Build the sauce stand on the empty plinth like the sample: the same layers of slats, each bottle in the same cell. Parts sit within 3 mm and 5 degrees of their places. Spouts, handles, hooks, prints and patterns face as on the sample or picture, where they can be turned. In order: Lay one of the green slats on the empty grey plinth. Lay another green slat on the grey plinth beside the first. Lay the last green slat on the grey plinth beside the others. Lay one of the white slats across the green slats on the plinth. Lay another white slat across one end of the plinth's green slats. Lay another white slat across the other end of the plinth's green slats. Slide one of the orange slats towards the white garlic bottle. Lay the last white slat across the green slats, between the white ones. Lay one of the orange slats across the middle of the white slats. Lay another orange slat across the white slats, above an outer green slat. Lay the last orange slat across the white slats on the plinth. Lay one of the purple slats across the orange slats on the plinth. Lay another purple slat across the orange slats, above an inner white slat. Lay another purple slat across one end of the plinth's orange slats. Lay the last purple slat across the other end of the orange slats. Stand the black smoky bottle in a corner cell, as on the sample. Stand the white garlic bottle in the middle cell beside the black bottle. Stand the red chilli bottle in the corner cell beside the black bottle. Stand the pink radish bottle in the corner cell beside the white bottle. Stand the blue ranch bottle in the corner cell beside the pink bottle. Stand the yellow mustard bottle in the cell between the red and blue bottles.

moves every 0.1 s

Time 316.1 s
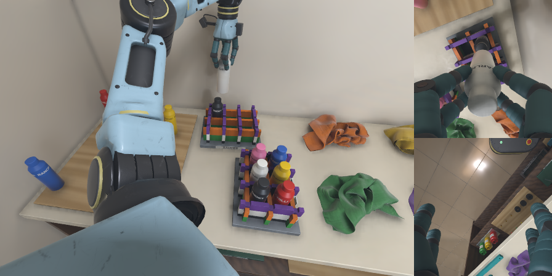C546 R604575204500600500454500589111t519434631i519566631m481566631r481434631e566514138 L518570408499600499548501588023t519519630i519479631m481480630r481520630e473526346 E562545

L539540498501506499500
L525546499501504499500
L512544499
L504534499t499487496i501522491m501521491r501480492
L500523499
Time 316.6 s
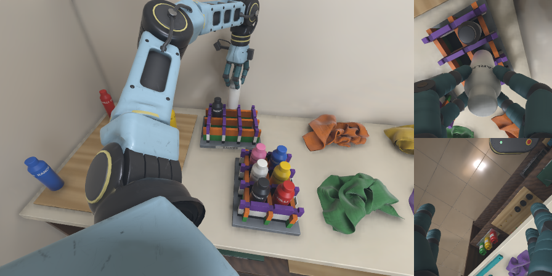C546 R604575204500600500454500589111t519434631i519566631m481566631r481434631e566514137 L527588408500600500552500585023t519519631i519479631m481480630r481520630e479531348 E562545

L499512498
hold
hold
hold
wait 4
L498498498
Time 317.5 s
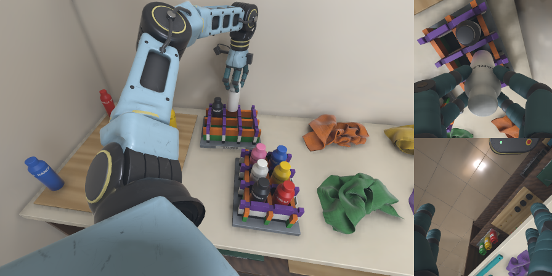C546 R604575204500600500454500589111t519434631i519566631m481566631r481434631e566514137 L527591408500600500552500585023t519519631i519479631m481480630r481520630e478532348 E562545

hold
hold
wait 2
L500500499500501500500
L500502499500503500500
L500504498501504500500
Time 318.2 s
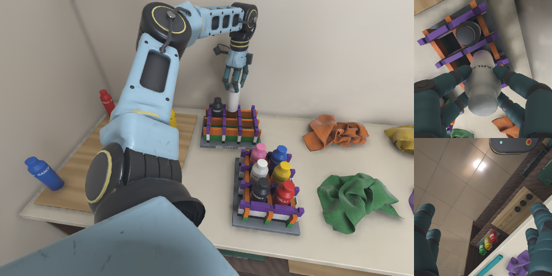C546 R604575204500600500454500589111t519434631i519566631m481566631r481434631e566514137 L527591408500600500553500585023t519519631i519480631m481480630r481520630e478532349 E562545

L500505498501504500500
L499509498501503500500
L499514498
L499522498
L499529499e500513504
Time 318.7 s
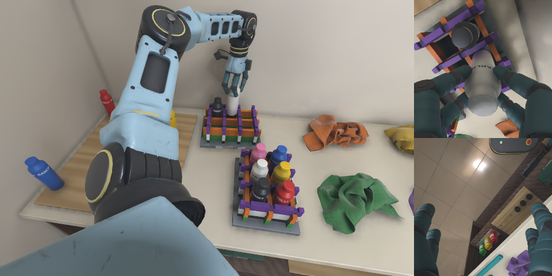C546 R604575204500600500454500589111t519434631i519566631m481566631r481434631e566514137 L527597408500600501556499583023t519519631i519480631m481480630r481520630e478534349 E562545

L499534499
L499536499
L499531498
L499525498
L499517498
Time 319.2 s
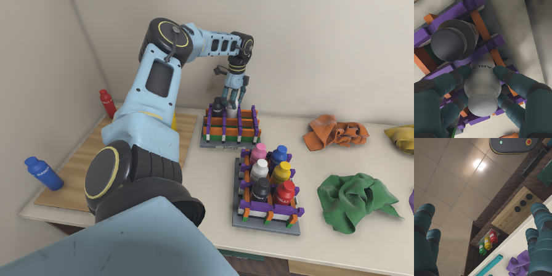C546 R604574204500600500454500589111t519434631i519566631m481566631r481434631e566514137 L527611408500600501556500583023t519519631i519480631m481480630r481520630e478539350 E562545

L500511498
L500505498
hold
hold
hold
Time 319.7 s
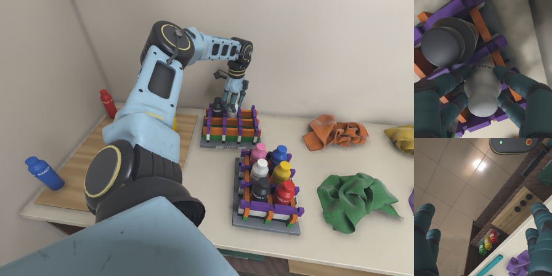C546 R604575204500600500454500589111t519434631i519566631m481566631r481434631e566514138 L527614408500600501556499583023t519519631i519480630m481480630r481520630e479540351 E562545

L499501499t500490497i501517494m501516494r501484494
Lt500497499i500506498m500505498r500495498
Lt500501500i500499500m500499500r500501500
Lt500503500i500497500m500497500r500503500
Lt500505500i500495500m500495500r500505500
Lt499507500i500494500m500494500r500506500
Lt499507500i500494500m500494500r500506500
Lt500503500i500498500m500497500r500502500
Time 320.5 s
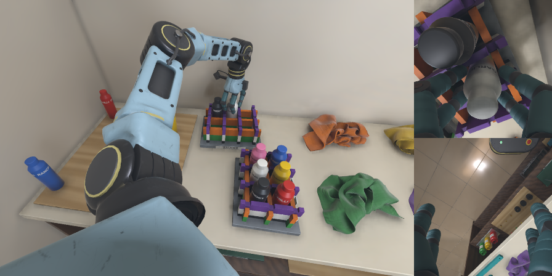C546 R604574204500600500454500589111t519434631i519566631m481566631r481434631e566514137 L527614408500600501556499583039t518527631i519472631m481473630r481527630e479540351 E562545

L499497498
L499493498
L499487499m500501501r500500501
L500476499
L500466499
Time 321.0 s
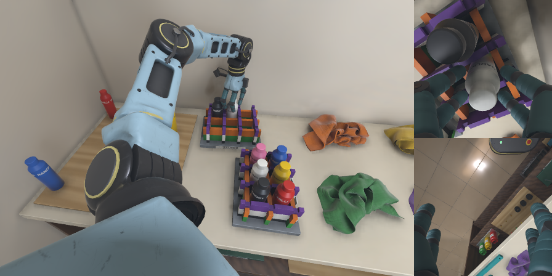C546 R604574204500600500454500589111t519434631i519566631m481566631r481434631e566514137 L527611408500600501556499583040t519528631i519472631m481472631r481528631e478539350 E562545

L499461498
L499463498
L499471498
L499480499
L499488499
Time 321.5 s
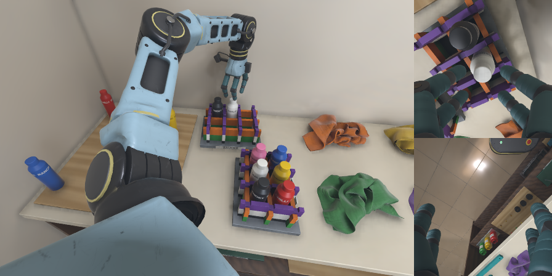C546 R604574204500600500454500589111t519434631i519566631m481566631r481434631e566514138 L527597408500600501556499583040t519528631i519472631m481473631r481528631e477534349 E562545

hold
hold
hold
B499501500
B493505500
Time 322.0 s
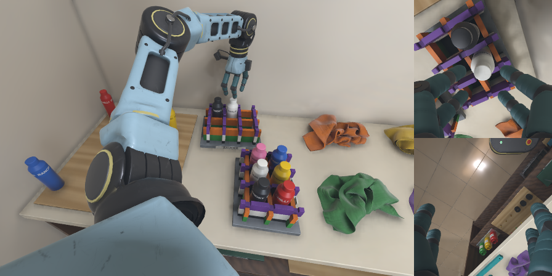C546 R604575204500600500454500589111t519434631i519566631m481566631r481434631e566514137 L527596408500600501556499583040t519528631i519472631m481473631r481528631e477534349 E562545

B482513500
B470521501
B461528501
B455532502
B455532501
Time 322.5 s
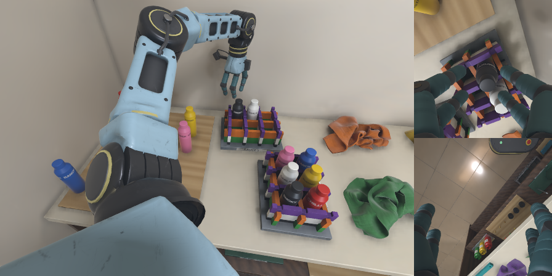C546 R604574204500600500454500589111t519434631i519566631m481566631r481434631e569514136 L526595408500600501556499583040t519528631i519472631m481473631r481528631e480534349 E562545

B460529501
B468523501
B479515501
B491506500
hold
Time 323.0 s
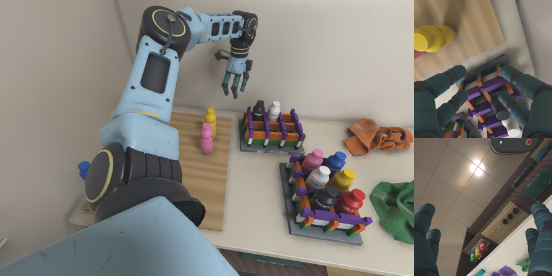C546 R605574204500600500454500589111t519434631i519566631m481566631r481434631e568514137 L528596408500600501556499583040t519528631i519472631m481473631r481528631e480534349 E562545

hold
hold
hold
hold
L497499499
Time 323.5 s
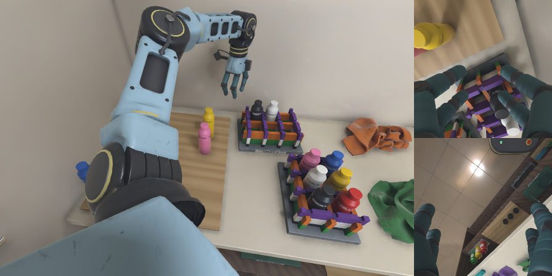C546 R604574204500600500454500589111t519434631i519566631m481566631r481434631e566514137 L527596408500600501556499583040t519528631i519472631m481473631r481528631e478534349 E562545

hold
hold
L494499499500502500500i500499500m500499500
L484498501500505501500
L469498503500510501500
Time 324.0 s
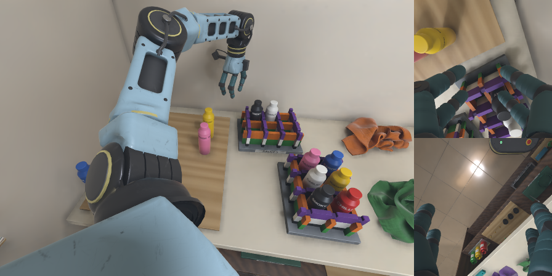C546 R604575204500600500454500589111t519434631i519566631m481566631r481434631e565514137 L524596409499600501559500581040t519528631i519471631m481472631r481528631e476534349 E562545

L457497504500514502500
L451497505500516502500
L449498505500517503500
L452498505500516503500
L454498505500516503500
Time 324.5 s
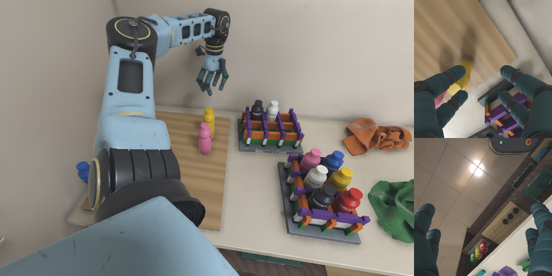C546 R604574204500600500454500589111t519434631i519566631m481566631r481434631e566514137 L504595412497600501576501565040t519528631i519471631m481472631r481528631e462537349 E562545

L459498504500514503500
L463499503500513503500
L467498502500511503500r500501500
L471498502500509503500e485519497
L474498501500508502500e487521498
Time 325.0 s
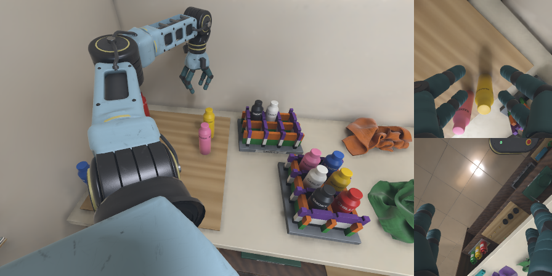C546 R604574204500600500454500589111t519434631i519566631m481566631r481434631e566514138 L490594414494600502586504551040t519528631i519471631m481472631r481529631e453544348 E562545

L476499501500508502500
L478499501501508502500e490517498
L479499501501507502500e491500496
L479498501501507502500
L477498500500507502500
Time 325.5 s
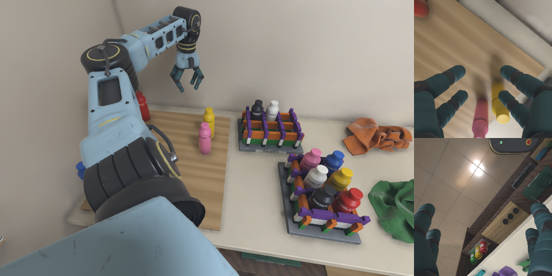C546 R604574204500600500454500589111t519434631i519566631m481566631r481434631e566514137 L481594416492600503591505541040t519528631i519471631m481472631r481529631e449548347 E562545

L475498500500508502500
L472499501500509501500
L468499503501510501500
L465499503501511502500
L463499503501512502500
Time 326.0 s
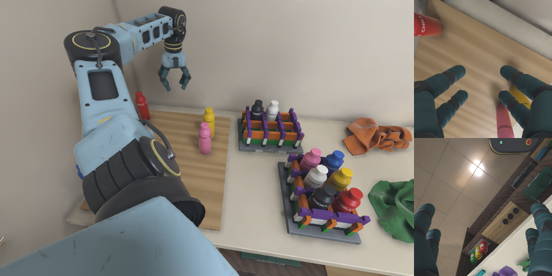C546 R604574204500600500454500589111t519434631i519566631m481566631r481434631e566514138 L468594417491599505596507528040t519528631i519471631m481472631r481529631e445541344 E562545

L462499503501513502500
L462499503501513502500
L462500503501513502500
L462500503502512502500
L463501504502512502500
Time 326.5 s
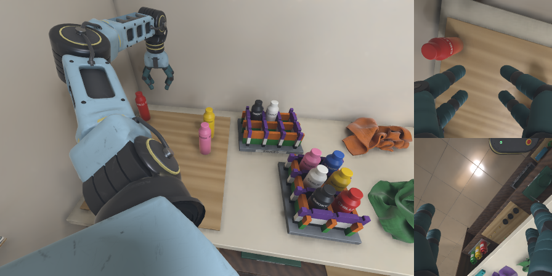C546 R605574204500600500454500589111t519434631i519566631m481566631r481434631e566514138 L452595420490599508599509509040t519528631i519471631m481472631r481529631e441538340 E562545

L463502504502512502500
L463503503501512502500
L464504503501512502500
L464506503501512502500
L465511503502512502500
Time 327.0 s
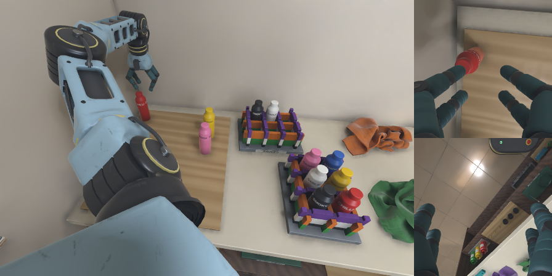C546 R605574204500600500454500589111t519434631i519566631m481566631r481434631e566514138 L437597422490599512599511491040t519528631i519471631m481472631r481529631e439538339 E562545

L467516503502511501500
L476518501502508501500
L487516500
L496511499
hold
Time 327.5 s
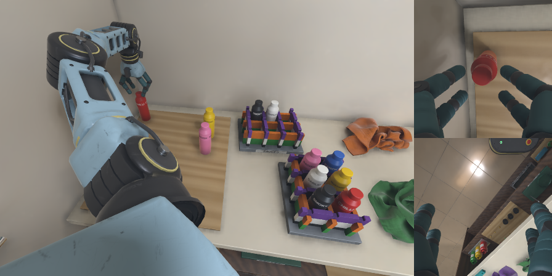C546 R605574204500600500454500589111t519434631i519566631m481566631r481434631e566514138 L429604423490598514598512483040t519528631i519471631m481472631r481529631e438541339 E562545

hold
hold
hold
L499499499500496499500
L499499499500493499500
L499499499501490498500
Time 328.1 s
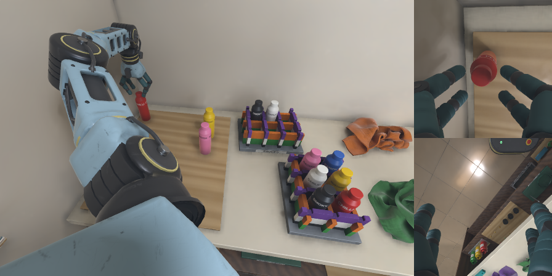C546 R605574204500600500454500589111t519434631i519566631m481566631r481434631e566514138 L429604423490599514598512486040t519528631i519471631m481472631r481529631e438541339 E562545

L499498499501488498500
L499498499502484497500
L499499500502481497500
L499500500503479496500
L500500501503479496500
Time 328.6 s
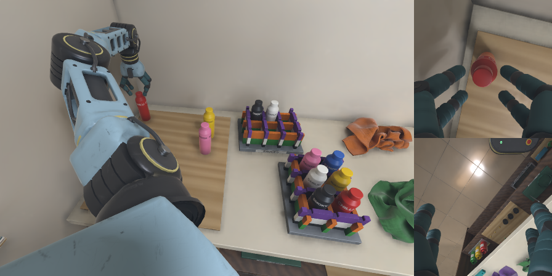C546 R605574204500600500454500589111t519434631i519566631m481566631r481434631e566514138 L429604424491599514599508510040t519528631i519471631m481472631r481529631e438542340 E562545

L499499500503479496500
L499499500503479497500
L499499500503479497500
L499499500503481498500
L499499500503484498500
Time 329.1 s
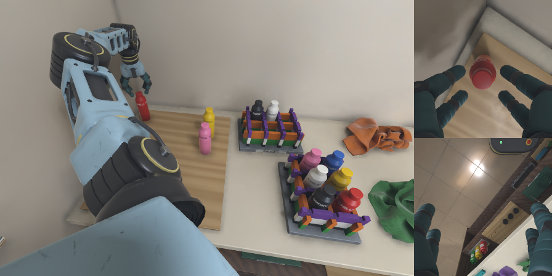C546 R605574204500600500454500589111t519434631i519566631m481566631r481434631e566514138 L429604424491598516592502540040t519528631i519471631m481472631r481529631e439541340 E562545

L500499500503487498500
L500499499502489499500
L500499499502491499500
hold
hold
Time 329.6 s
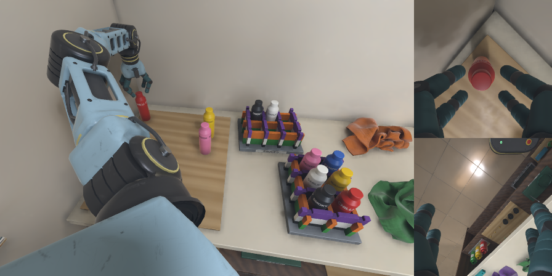C546 R605574204500600500454500589111t519434631i519566631m481566631r481434631e566514138 L429604425490598517584499554040t519528631i519471631m481472631r481529631e438540339 E562545

L499499499500499500500
hold
hold
hold
L499501498500502500500
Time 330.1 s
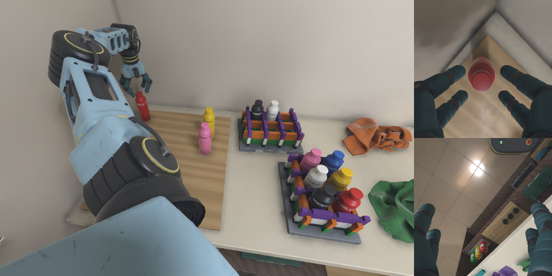C546 R605574204500600500454500589111t519434631i519566631m481566631r481434631e566514138 L429604425490598517584499555040t519528631i519471631m481472631r481529631e439541340 E562545

L499504498500504501500
L499508498500506501500
L498511498499508502500
L498512498499508502500
L498513498500507502500
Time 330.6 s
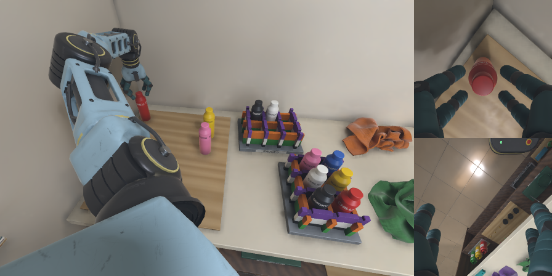C546 R605574204500600500454500589111t519434631i519566631m481566631r481434631e566514138 L428608425490598517588501547040t519528631i519471631m481472631r481529631e439542340 E562545

L499517498500505501500
L500521498
L500521499
L500516499
L499509499
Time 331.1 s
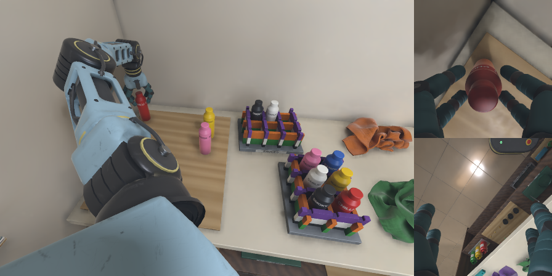C546 R605574204500600500454500589111t519434631i519566631m481566631r481434631e566514138 L428616425490598517590502543040t519528631i519471631m481472631r481529631e439544341 E562545

hold
hold
L500499498
hold
hold
Lt500495500i500504500m500505500r500495500
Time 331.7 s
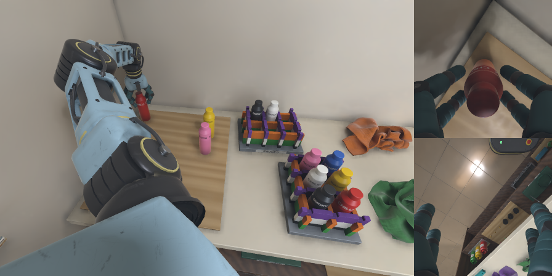C546 R605574204500600500454500589111t519434631i519566631m481566631r481434631e566514138 L428617425490598517590502543040t519528631i519471631m481472631r481529631e439545341 E562545

hold
Lt500495500i500504500m500505500r500495500
Lt500496500i500504500m500506500r500495500
Lt500496501i500504501m500506500r500494500
Lt500501500i500504500m500500499r500500499
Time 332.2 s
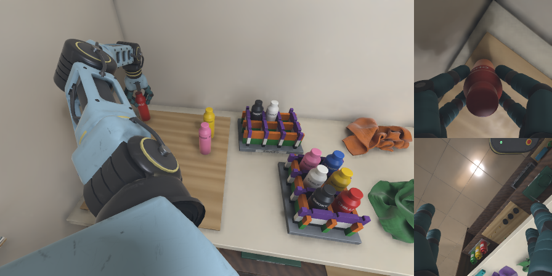C546 R605574204500600500454500589111t519434631i519566631m481566631r481434631e566514138 L428617425490598517590502543029t519522632i519477631m481477632r481523632e439545341 E562545

Li500504500m500500499r500500499
Lt500495499i500505499m500508498r500492498
Lt500488497i500512496m500517495r500483495
Lt500483494i500520492m500524491r500475491
Lt500484494i500522491m500525490r500476490
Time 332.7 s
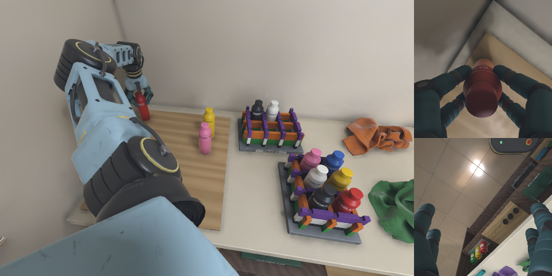C546 R605574204500600500454500589111t519434631i519566631m481566631r481434631e566514138 L428617425490598517590502543023t519519630i519479631m481479631r481521631e439545341 E562545

Lt499486495r500477491
L500495499
L500489498
L503477497
L510462495
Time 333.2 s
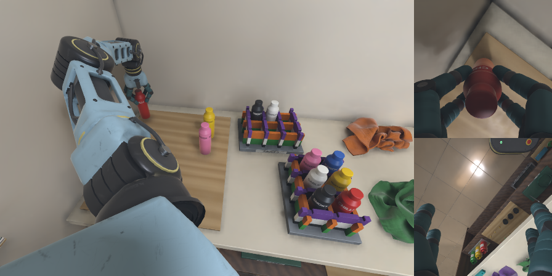C546 R605574204500600500454500589111t519434631i519566631m481566631r481434631e566514137 L429613424490598517590502543023t519519630i519480630m481479631r481521631e439543340 E562545

L520452492e492480490
L533450489
L544453486
L553458484
L559463483
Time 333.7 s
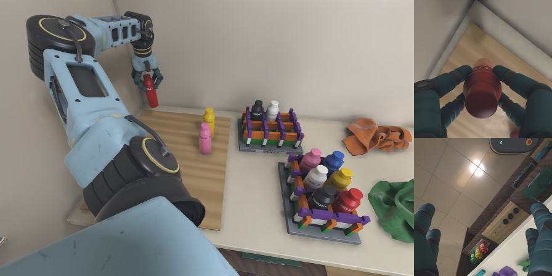C546 R605575204500600500454500589111t519434631i519566631m481566631r481434631e566514138 L445594420489598518590502543023t519519630i519480630m481479631r481521631e436534336 E562545

L562468482
L563472481
L563476480
L561479481
L558482482
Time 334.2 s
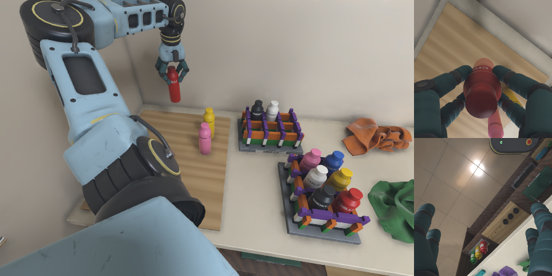C546 R605575204500600500454500589111t519434631i519566631m481566631r481434631e566514138 L471584412489598518590502543023t519519630i519480630m481479631r481521631e439528335 E562545

L554485483
L551487484
L548489485
L546489486
L545490485500501499500
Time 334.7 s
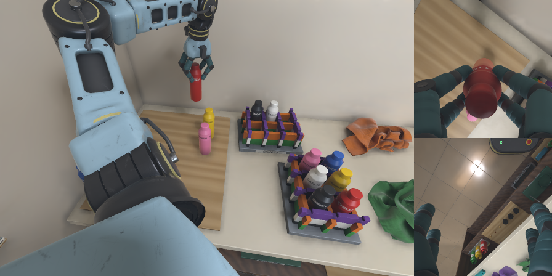C546 R604575204500600500454500589111t519434631i519566631m481566631r481434631e566514138 L493579406489598518590502543023t519519630i519480630m481479631r481521631e446528339 E562545

L544491486
L544491486
L545491486
L546492485
L548493485
